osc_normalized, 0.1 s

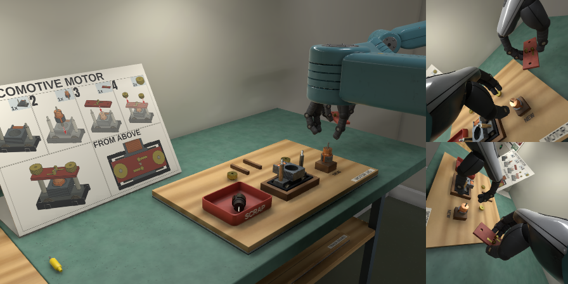R 520 -266 126, 0 0 -100, 75 66 0, 29, tips 15 25 124, 24 69 125, 7 69 125. L 494 -131 124, 0 1 -100, -99 15 0, 40, tips 16 -19 124, 24 -74 125, 7 -74 125. Base. Camera 114 822 472, 57 -74 -36, -79 -61 1

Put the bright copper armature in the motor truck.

[0.000, 0.000, 0.000, 0.000, 0.000, 0.000, 0.71, 0.000, 0.000, 0.000, 0.000, 0.000, 0.000, 0.000, 0.000, 0.000, 0.001, -0.002, -0.013, 0.000, 0.000, 0.000, 0.18, 0.000, 0.000, 0.000, 0.000, 0.000, 0.000, 0.000, 0.000, 0.000, 0.000, 0.000, 0.000]
